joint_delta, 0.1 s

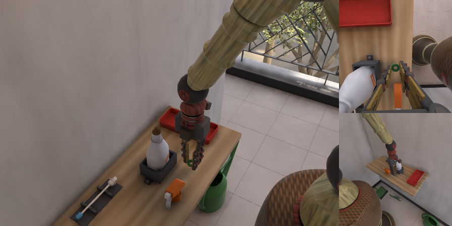R joints 27 0 42 109 -1 29 -97, 402 -193 930, -1 0 -100, -94 34 0, 24. Torso joints 259. Base. Camera 316 489 1715, 17 -74 -65, -98 -20 -2

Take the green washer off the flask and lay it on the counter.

R500531525487498452502498 B500500500
